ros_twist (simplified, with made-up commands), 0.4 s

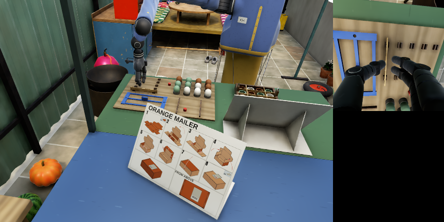R 865 -520 901, -9 -2 -100, -96 -26 9, 14, tips 0 -19 176, 15 17 178, -15 17 178. Base. Camera 1977 146 1604, -75 -32 -59, -42 91 3

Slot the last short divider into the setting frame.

twist: {linear: {x: 0.000, y: 0.000, z: -0.018}, angular: {x: 0.00, y: 0.00, z: 0.00}}
gripper: {position: 0.014}
thumb: {thumb_x: 0.000, thumb_y: 0.000, thumb_z: 0.000}
index: {index_x: 0.000, index_y: 0.000, index_z: 0.000}
middle: {middle_x: 0.000, middle_y: 0.000, middle_z: 0.000}
cmd_vel: {linear: {x: 0.000, y: 0.000}, angular: {z: 0.000}}
